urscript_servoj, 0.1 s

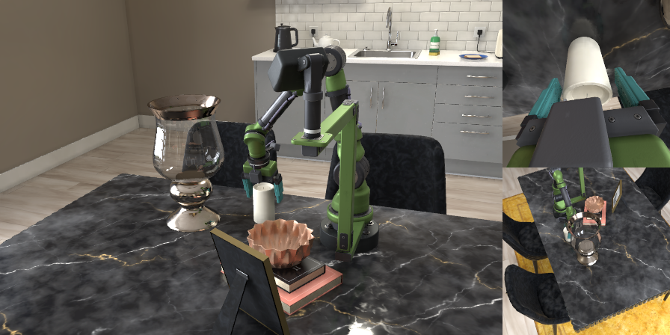R joints 1 7 3 133 -35 50 -79, 280 -46 866, -2 -25 -97, 100 -9 0, 94. Camera -237 1309 1502, 36 -87 -35, -93 -37 -3
servoj([0.0255, 0.1294, 0.0576, 2.3296, -0.6164, 0.8737, -1.3874])
rq_move(0)

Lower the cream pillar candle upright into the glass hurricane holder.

servoj([0.0243, 0.1414, 0.0563, 2.3351, -0.6187, 0.8538, -1.3707])
